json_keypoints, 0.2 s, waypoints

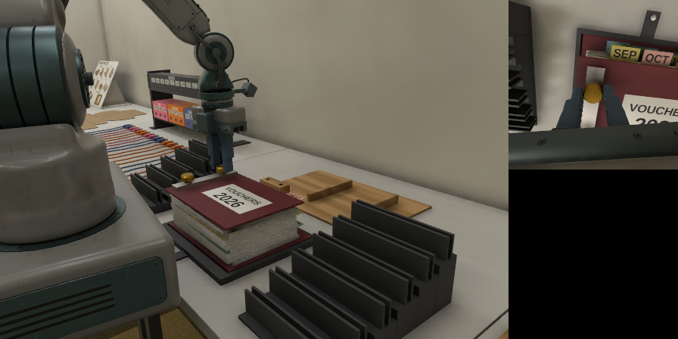R 375 226 118, 0 0 -100, 35 -94 0, 25. Base. Camera 73 -509 364, 43 85 -31, 88 -47 -5
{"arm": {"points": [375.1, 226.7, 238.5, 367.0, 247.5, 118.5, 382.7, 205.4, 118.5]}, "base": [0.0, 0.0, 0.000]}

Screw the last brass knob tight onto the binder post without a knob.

{"arm": {"points": [375.1, 226.7, 237.4, 365.5, 252.3, 117.4, 384.2, 200.7, 117.5]}, "base": [0.1, 0.0, 0.000]}
